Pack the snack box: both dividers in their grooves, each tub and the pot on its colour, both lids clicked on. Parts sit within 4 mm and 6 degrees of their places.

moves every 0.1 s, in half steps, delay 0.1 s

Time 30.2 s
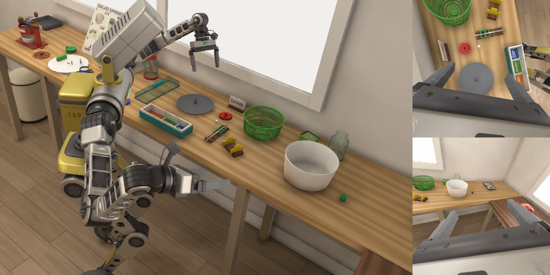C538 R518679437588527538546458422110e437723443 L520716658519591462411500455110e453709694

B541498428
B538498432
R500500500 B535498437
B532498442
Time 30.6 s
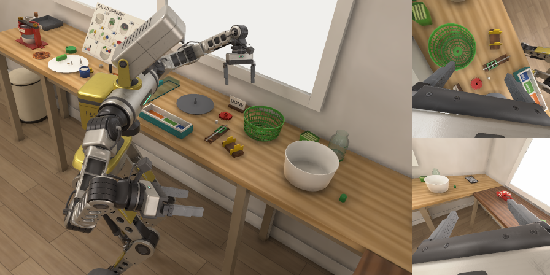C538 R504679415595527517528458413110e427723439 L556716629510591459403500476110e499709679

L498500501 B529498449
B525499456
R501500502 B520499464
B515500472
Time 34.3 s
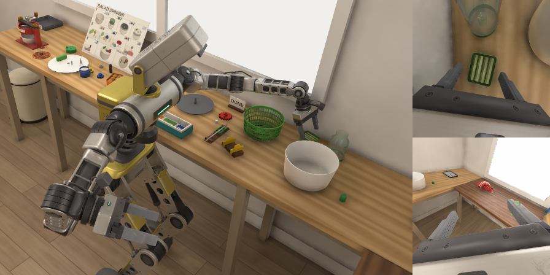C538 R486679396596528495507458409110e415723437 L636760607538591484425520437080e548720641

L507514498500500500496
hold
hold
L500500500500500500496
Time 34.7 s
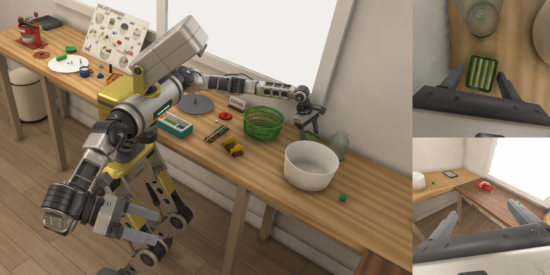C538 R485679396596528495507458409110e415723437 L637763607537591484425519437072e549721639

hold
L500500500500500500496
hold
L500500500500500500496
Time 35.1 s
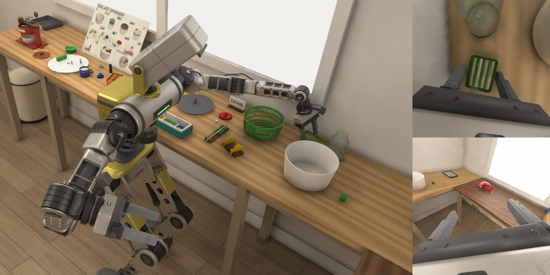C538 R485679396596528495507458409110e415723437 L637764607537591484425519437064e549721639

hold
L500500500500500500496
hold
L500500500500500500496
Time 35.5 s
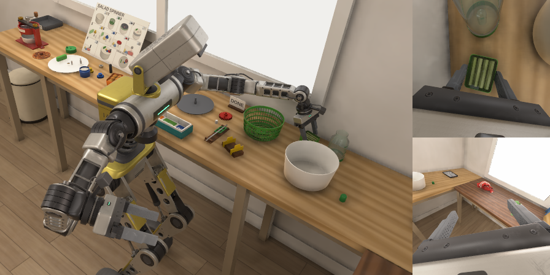C538 R485679396596528495507458409110e415723437 L637764607537591484425519437059e549721639

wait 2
R514510501505504503500 L500480500
R531520501511510505500 L498458500
R547530501518514509500 L493432494
R561540505524518512500 L487416486
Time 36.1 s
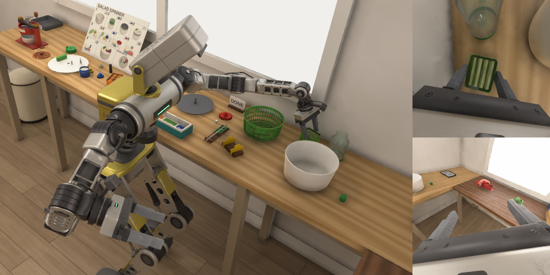C538 R490682396595531492504464407110e415724437 L637757606537591484425519437059e549720639

R566544506526520513500 L477410476
R568546507528522513500 L467412467
R570546509527522515500 L457420458
R569546511525522516500e510456486 L450428453
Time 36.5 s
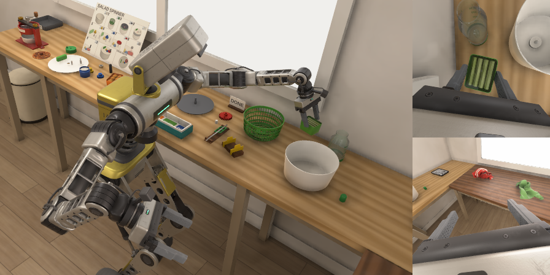C538 R505693398589543485492484402110e414720436 L631738600537591484425520437059e550714640

R567548514522522520500e533468483 L445438447500500500500
R566548518522522520500e560492484 L441444440
R566546524521522522500 L439448438
R565546528519520525500 L437452437
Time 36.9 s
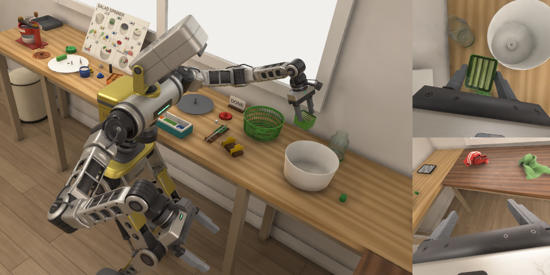C538 R520703402578559480476499403110e421714433 L618724588538591484425520437059e551711639

R564546532516520527500 L439458440e513482481
R561544536514520526500 L442464444e512468486
R558542539512518528500 L455478458e505470497
R556542541511518530500 L472494472e502480499
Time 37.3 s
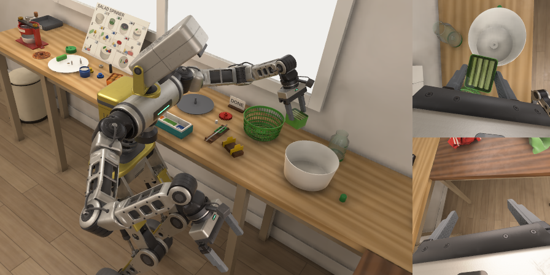C538 R534714409561576478461504408110e442716432 L605715575538591484425520437059e554707635

R555544542513518530500 L487502486e499490504
R554548542513518530500 L497502495
R545562536510516525500
R536574528507512520500
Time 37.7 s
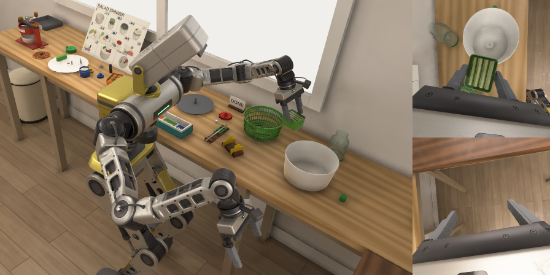C538 R545723417541589479450502414110e463714437 L602715573537591484425520437059e554704636

R521566515505506512500
R509548506
R500526502500500500500
hold
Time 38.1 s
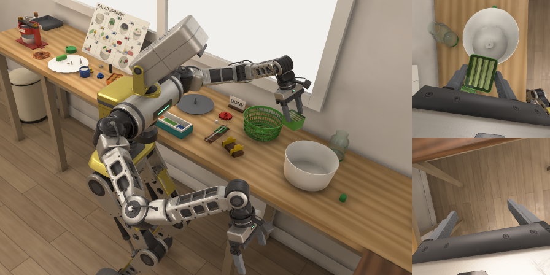C538 R550737421530593480445500417110e469717440 L602715573537591484425520437059e554704636

hold
hold
hold
B500500505
B500500517
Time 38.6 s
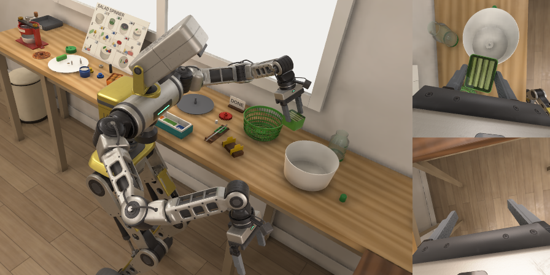C538 R550737421530593480445500417110e469718440 L602715573537591484425520437059e554704636

B500500529
R503500503 L499500504 B500500530
L500500502 B500500518
R499500498 B498500508
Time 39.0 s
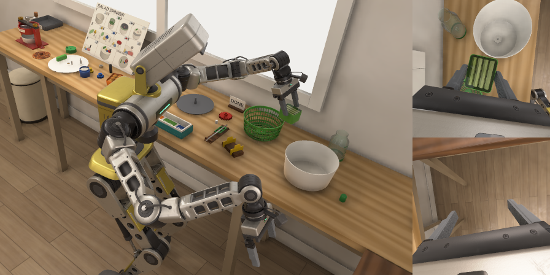C538 R561737430532593482451500413110e478718442 L601715585539591487430519431059e548704643

B495500509
B490500519
R501498504 B485500529
B481499538
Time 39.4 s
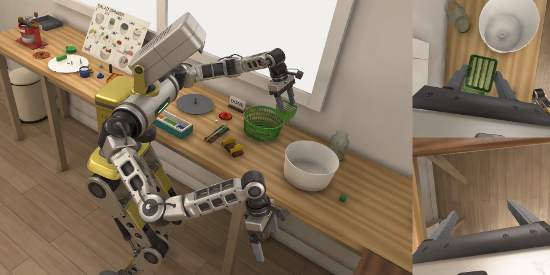C538 R564738436533593484455500411110e480717444 L597715592539591489433520428059e543704648

L498498501 B477499546
B473499553
R500498502 B470498560
L500500502500498500500 B467498566
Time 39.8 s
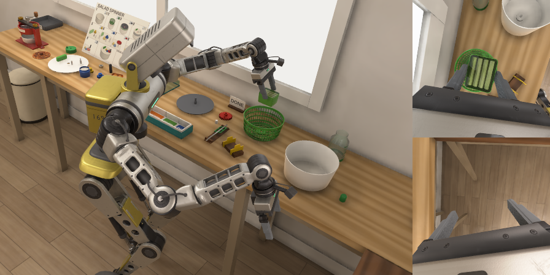C538 R571737458535593489469500405110e486717453 L580715618540591495445520419059e520704663

R500500500 B465498570
B463498574
L498498501 B461497577
R500500500 B460497578
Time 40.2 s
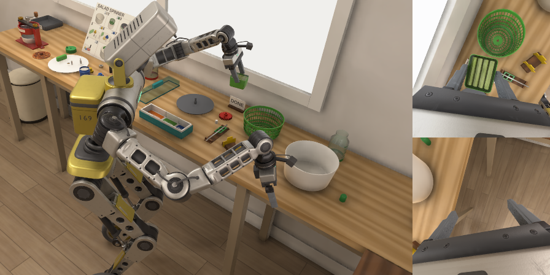C538 R575737492536593497491500400110e494717468 L548716650540591504465519408059e482704680

B460497579
B461497579
B462497577
B463497574
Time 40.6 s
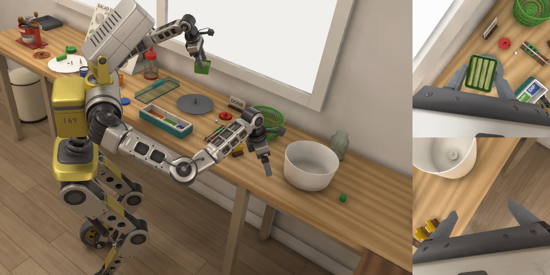C538 R571737530536593506516500401110e498717486 L506715676538591514488519403059e434704689

B465497570
B467498566
L502500499 B470499560
B473499553
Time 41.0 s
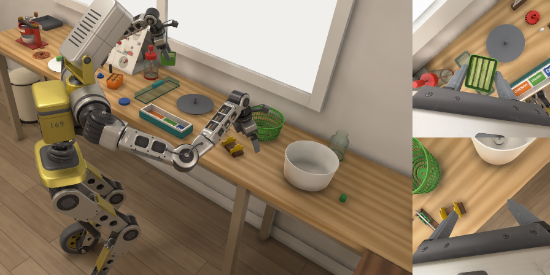C538 R559737560534593513536500407110e498717503 L465715690535591522509520402059e390704687

R500500498 B477499545
B481499538
L502500499 B486499529
R502500499 B490500520
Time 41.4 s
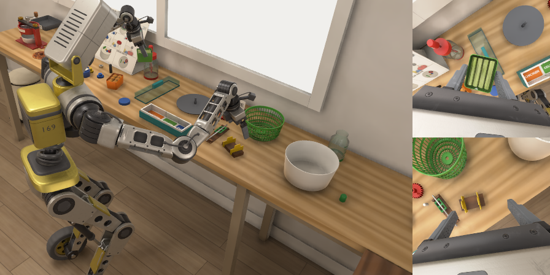C538 R549737578532593518548500413110e495717513 L438715693531591526522519405059e363704680

B495500511
R500500498 L502500500
L504500501500502500500
hold
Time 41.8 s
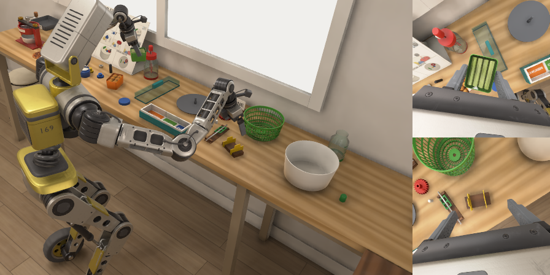C538 R547737581531593519551500414110e495717516 L433715694531591527525520405059e356704678

R500500500 L498498500
hold
hold
L500500500
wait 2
R502518499500500500479
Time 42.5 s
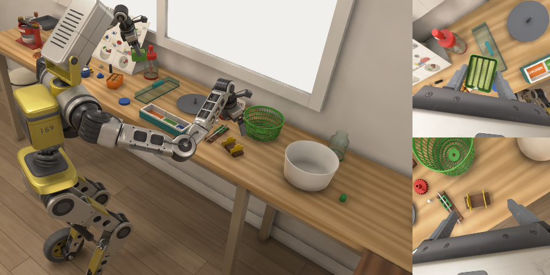C538 R547737581531593519551500414110e495717516 L433715694531591527524520405059e356704678

R505538497500500500460
R507560496500502500460
R507570496500502500464
R507560496
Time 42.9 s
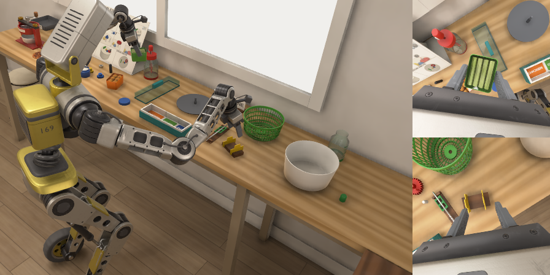C538 R548745581531593518550500414059e494721515 L433715694531591527524520405059e356704678

R505542495
R502520499
R500506500
hold
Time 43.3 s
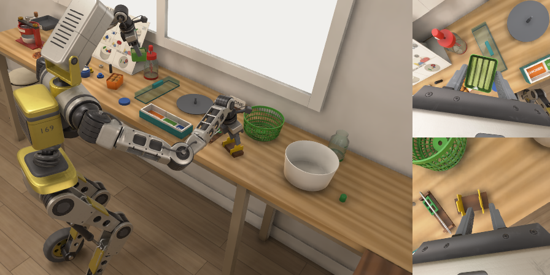C538 R549755580531593518550500413034e493725513 L433715694531591527524520405059e356704678

hold
R505516503500500500492
R513534507500500500485
R515542508
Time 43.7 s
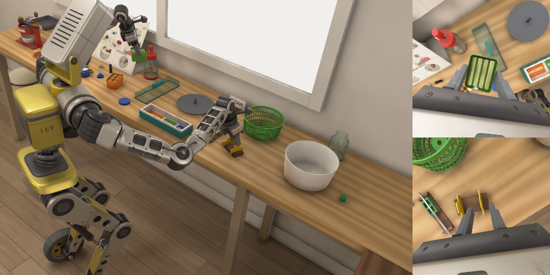C538 R550757580531593518550500414021e492725513 L433715694531591527524520405059e356704678

R513538507500500500496
R508532508
R507526506
R506514501
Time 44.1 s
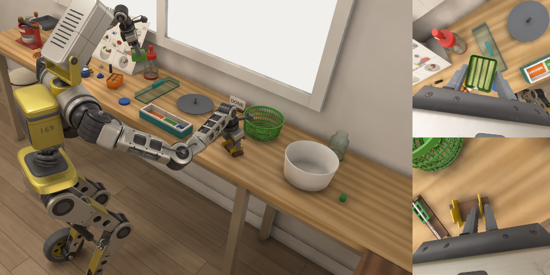C538 R553765582531593518550500414015e492727516 L433715694531591527524520405059e356704678

R502504500
hold
R500500500500500500485
hold
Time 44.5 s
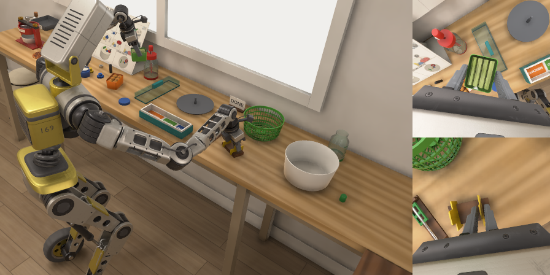C538 R553767582531593518550500414015e491728517 L433715694531591527524520405059e356704678

R500498500
hold
hold
R500500500
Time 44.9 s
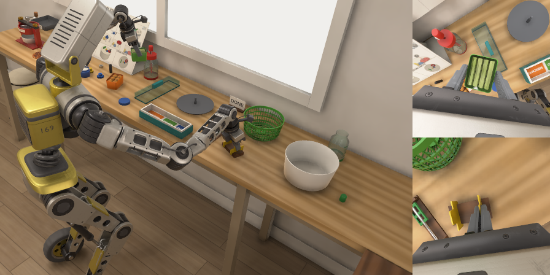C538 R553766582531593518550500414002e491728517 L433715694531591527524520405059e356704678

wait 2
R500482500
R498460501
R486442505500496500500
R469436511500490500500
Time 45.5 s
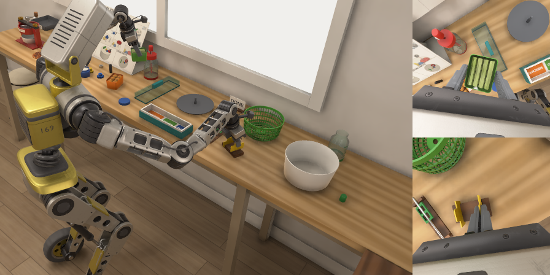C538 R552761582531593518551500414002e492726517 L433715694531591527524520405059e356704678

R439444520500488500500
R413462528500486500500
R399482533500486502500e492520498
R394496536498486501500
